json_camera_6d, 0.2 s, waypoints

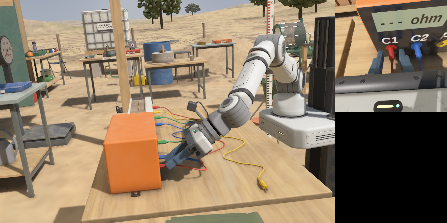R 6 138 862, -78 61 11, -8 -27 96, 33. Camera 431, -8 -96 -27
{"arm": {"position": [0.006, 0.138, 0.862], "rotation": [-0.617, -0.743, -0.261, -0.081, -0.270, 0.959], "gripper": 0.033}}

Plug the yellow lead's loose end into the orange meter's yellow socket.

{"arm": {"position": [0.033, 0.101, 0.853], "rotation": [-0.603, -0.693, -0.395, -0.291, -0.269, 0.918], "gripper": 0.033}}
